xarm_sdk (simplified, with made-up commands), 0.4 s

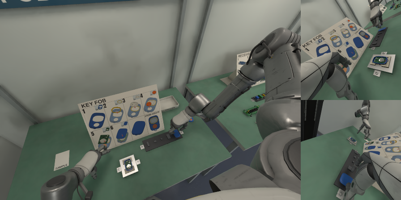R 439 -322 842, 0 0 -100, 0 100 0, 22, tips 15 24 122, 17 78 124, 7 47 80, -11 43 71. L 408 118 864, 17 -12 -98, -81 56 -20, 104, tips 9 10 133, 26 -113 135, 6 -113 135, -10 -43 72. Base. Camera 130 -29 1523, 65 -25 -72, -36 -93 0
right.set_servo_cartesian([439.3, -321.8, 841.5, 179.8, -0.2, 179.9])
right.set_gripper_position(183)
right.move_thumb(15.3, 23.7, 122.3)
right.move_index(17.0, 77.6, 123.9)
right.move_middle(6.5, 47.0, 79.9)
right.move_ring(-10.6, 43.3, 71.1)
left.set_servo_cartesian([408.0, 117.6, 864.4, -168.2, -0.1, -124.6])
left.set_gripper_position(850)
left.move_thumb(8.7, 10.2, 133.0)
left.move_index(26.0, -112.6, 134.8)
left.move_middle(6.5, -112.8, 135.2)
left.move_ring(-10.5, -43.2, 71.6)
base.move(0.0, 0.0, 0.0)

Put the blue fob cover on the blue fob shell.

right.set_servo_cartesian([442.0, -321.3, 816.4, 179.9, 0.2, 180.4])
right.set_gripper_position(184)
right.move_thumb(15.7, 23.5, 122.5)
right.move_index(17.2, 77.1, 123.6)
right.move_middle(6.5, 47.0, 80.0)
right.move_ring(-10.6, 43.6, 70.3)
left.set_servo_cartesian([408.2, 117.6, 864.7, -168.2, -0.1, -124.7])
left.move_thumb(8.8, 9.9, 133.1)
left.move_index(26.1, -112.5, 134.8)
left.move_ring(-10.4, -43.2, 71.5)
